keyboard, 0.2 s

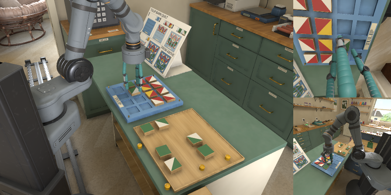R -58 609 943, 0 100 1, -29 1 -96, 60. Base. Camera 671, 0 58 81, 100 0 0

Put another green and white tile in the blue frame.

> d16 r6 s21
